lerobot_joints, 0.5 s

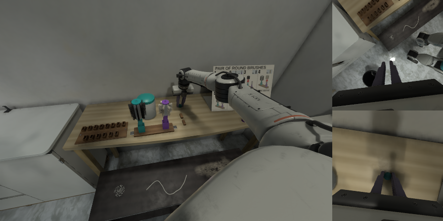R joints 82 40 -100 30 -83 68 16, 624 -519 15, 16 -8 -98, -44 -90 0, 26. L joints 121 57 -101 103 -69 95 -7, 441 268 268, 6 -8 -100, -81 -59 0, 15. Torso joints 265. Base. Head -35 40. Camera 139 -49 523, 62 -44 -64, -58 -81 0
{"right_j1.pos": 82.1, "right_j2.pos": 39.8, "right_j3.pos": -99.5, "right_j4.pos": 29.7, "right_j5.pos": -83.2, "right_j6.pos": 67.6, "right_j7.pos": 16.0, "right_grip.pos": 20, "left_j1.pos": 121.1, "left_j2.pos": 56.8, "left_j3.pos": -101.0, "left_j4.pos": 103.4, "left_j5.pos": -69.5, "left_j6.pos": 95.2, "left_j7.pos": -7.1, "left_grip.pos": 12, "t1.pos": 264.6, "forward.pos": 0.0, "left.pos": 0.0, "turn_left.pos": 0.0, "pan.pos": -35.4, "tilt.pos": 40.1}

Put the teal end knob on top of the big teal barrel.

{"right_j1.pos": 89.0, "right_j2.pos": 43.8, "right_j3.pos": -100.4, "right_j4.pos": 38.6, "right_j5.pos": -85.5, "right_j6.pos": 72.8, "right_j7.pos": 20.4, "right_grip.pos": 0, "left_j1.pos": 121.1, "left_j2.pos": 56.9, "left_j3.pos": -101.0, "left_j4.pos": 103.5, "left_j5.pos": -69.5, "left_j6.pos": 95.2, "left_j7.pos": -7.1, "left_grip.pos": 12, "t1.pos": 264.6, "forward.pos": 0.0, "left.pos": 0.0, "turn_left.pos": 0.0, "pan.pos": -35.5, "tilt.pos": 40.1}
